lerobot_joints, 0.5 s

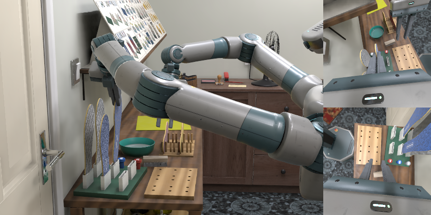R joints 121 39 -113 95 128 -69 -51, 623 -151 993, 0 38 -93, 99 13 5, 34. L joints 110 22 -90 68 123 -68 -37, 744 -9 1100, 16 -62 -77, -99 -14 -9, 3. Torso joints 561. Base. Camera 54 1469 1446, 33 -92 -22, -94 -34 -1
{"right_j1.pos": 120.7, "right_j2.pos": 39.1, "right_j3.pos": -112.7, "right_j4.pos": 94.6, "right_j5.pos": 128.1, "right_j6.pos": -69.4, "right_j7.pos": -51.5, "right_grip.pos": 26, "left_j1.pos": 109.9, "left_j2.pos": 22.2, "left_j3.pos": -90.1, "left_j4.pos": 68.4, "left_j5.pos": 122.8, "left_j6.pos": -68.1, "left_j7.pos": -37.2, "left_grip.pos": 3, "t1.pos": 561.3, "forward.pos": 0.0, "left.pos": 0.0, "turn_left.pos": 0.0}

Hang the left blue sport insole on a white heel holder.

{"right_j1.pos": 120.6, "right_j2.pos": 39.1, "right_j3.pos": -112.7, "right_j4.pos": 94.6, "right_j5.pos": 128.1, "right_j6.pos": -69.3, "right_j7.pos": -51.4, "right_grip.pos": 26, "left_j1.pos": 109.4, "left_j2.pos": 22.6, "left_j3.pos": -90.4, "left_j4.pos": 69.3, "left_j5.pos": 122.5, "left_j6.pos": -67.2, "left_j7.pos": -37.1, "left_grip.pos": 0, "t1.pos": 561.4, "forward.pos": 0.0, "left.pos": 0.0, "turn_left.pos": 0.0}
